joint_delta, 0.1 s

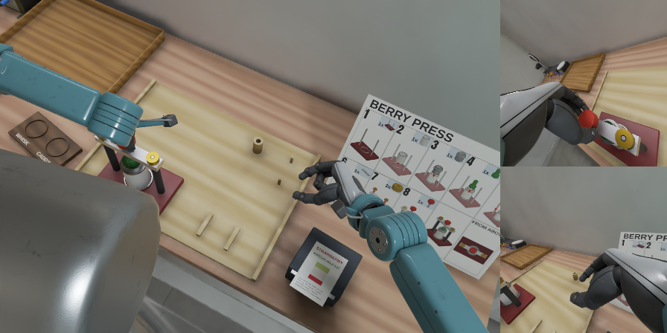R joints 53 54 -68 107 77 -28 48, 468 -102 225, -15 73 -67, 98 19 0, 15, tips 15 25 125, 15 68 126, 7 44 74. L joints 82 48 -100 127 48 -108 136, 395 262 201, 0 0 -100, -54 -84 0, 36, tips 15 -21 125, 21 -72 126, 4 -72 125. Torso joints 447. Camera 50 -179 960, 47 21 -86, 49 -87 5

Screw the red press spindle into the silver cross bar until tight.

R500500500501500500500501t500500500i500500500m499500500 L506524484525463538438484t500497499i500504499m500501500
